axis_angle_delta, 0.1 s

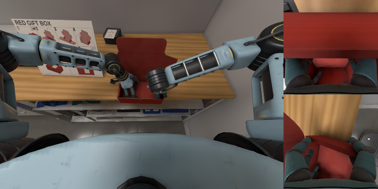R 396 -104 904, 43 -23 -87, -90 -18 -40, 92, tips 18 -56 131, 19 52 132, -19 53 132, -19 -55 132. L 402 41 863, -2 -35 -94, 100 -5 0, 97, tips 18 57 131, 19 -57 131, -19 -56 131, -19 56 131. Base. Head 0 63. Camera 114 1 1358, 46 0 -89, -1 -100 0

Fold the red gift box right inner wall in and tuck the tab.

right position: 0.2 -0.2 -0.5; rotation: 0.20 0.98 -0.10 5.2; gripper: 9.3; thumb: 0.0 0.0 0.0; index: 0.0 0.1 0.0; middle: 0.0 -0.2 0.0; ring: 0.0 0.0 0.0
left position: -0.1 0.0 -0.9; rotation: -0.88 0.14 -0.46 0.5; gripper: 8.2; thumb: 0.1 -0.4 0.1; index: 0.0 0.6 0.2; middle: 0.0 0.0 0.0; ring: 0.0 -0.1 0.0
base: 0.0 0.0 0.0
head: 0.0 -0.1
